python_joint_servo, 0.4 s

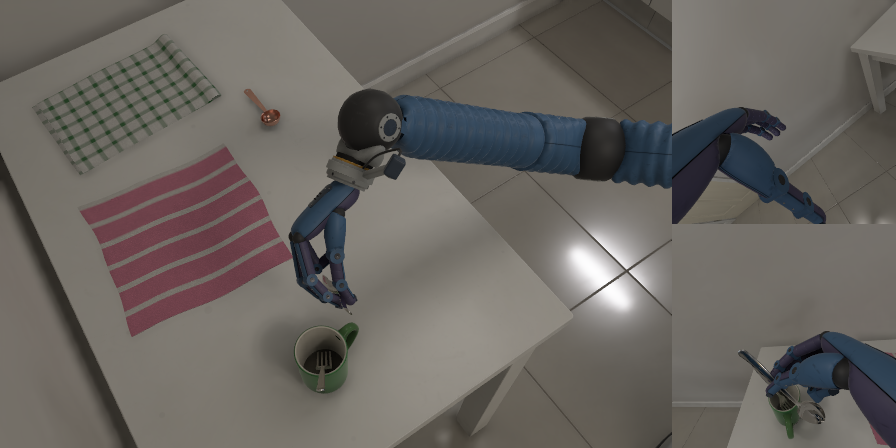R joints 51 54 -1 78 82 -76 30, 820 -640 218, 20 73 -65, 96 -28 -2, 0, tips 15 32 144, 24 47 142, 7 44 142, -9 35 58. L joints 108 26 -76 107 66 -98 76, 712 -30 303, 0 0 -100, -100 0 0, 116, tips 15 27 139, 23 -111 142, 6 -111 142, -10 -112 137. Torso joints 226. Camera 991 -325 994, -25 -46 -85, -84 54 -5
right.servo_j([0.890, 0.948, -0.017, 1.369, 1.433, -1.320, 0.524])
right.gripper.move(0.000)
right.move_thumb(0.015, 0.032, 0.144)
right.move_index(0.024, 0.047, 0.142)
right.move_middle(0.007, 0.044, 0.142)
right.move_ring(-0.009, 0.035, 0.058)
left.servo_j([1.883, 0.454, -1.324, 1.864, 1.150, -1.707, 1.328])
left.gripper.move(0.116)
left.move_thumb(0.015, 0.027, 0.139)
left.move_index(0.023, -0.111, 0.142)
left.move_middle(0.006, -0.111, 0.142)
left.move_ring(-0.010, -0.112, 0.137)
torso.move(0.226)

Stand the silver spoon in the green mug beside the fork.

right.servo_j([0.979, 0.808, 0.024, 1.165, 1.614, -1.361, 0.406])
right.move_thumb(0.016, 0.050, 0.143)
right.move_index(0.022, 0.040, 0.139)
right.move_middle(0.006, 0.034, 0.136)
left.servo_j([1.883, 0.454, -1.324, 1.865, 1.150, -1.707, 1.329])
